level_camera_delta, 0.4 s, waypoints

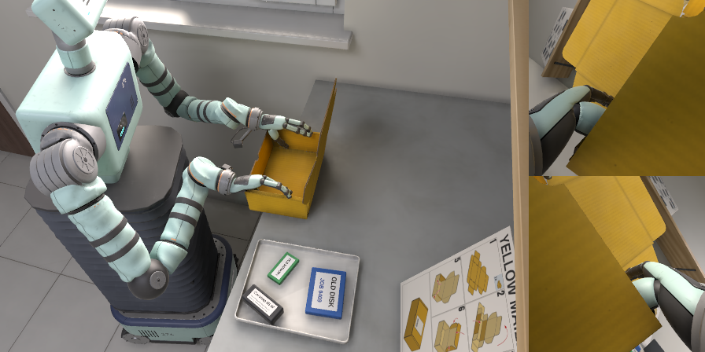R -57 898 687, 65 70 -30, 70 -70 -12, 81, tips 24 -7 103, 18 89 104, 6 87 106. L 9 897 901, 69 72 -9, -67 68 29, 81, tips 19 7 103, 18 -89 104, 6 -87 106. Base. Camera 952, -7 76 65, 100 9 0

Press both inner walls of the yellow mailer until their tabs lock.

R505509496501499518499t487500499i500500500m500499500 L505507500508501514500t491499499i500500500m498498499 B500500500
